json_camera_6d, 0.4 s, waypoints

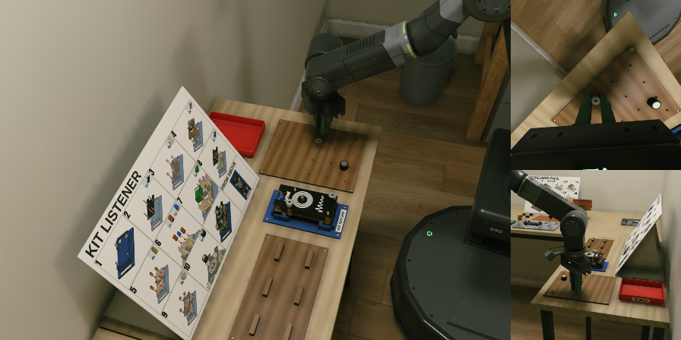R 165 -107 1313, 7 63 78, 55 63 -56, 15. Camera 995, -8 -62 -78
{"arm": {"position": [0.165, -0.107, 1.313], "rotation": [0.835, -0.465, 0.295, 0.546, 0.626, -0.557], "gripper": 0.015}}

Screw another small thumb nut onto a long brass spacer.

{"arm": {"position": [0.161, -0.118, 1.256], "rotation": [0.657, -0.616, 0.434, 0.750, 0.478, -0.458], "gripper": 0.000}}
